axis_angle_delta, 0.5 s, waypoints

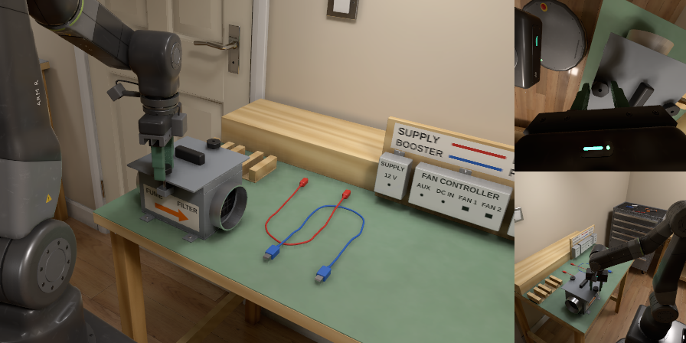R 403 61 142, 0 0 -100, 91 42 0, 39. Base. Camera -202 -552 588, 74 48 -47, 56 -82 4

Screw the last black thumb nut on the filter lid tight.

position: 0.1 0.1 0.0; rotation: -0.01 0.00 1.00 51.8
base: 0.0 0.0 0.0
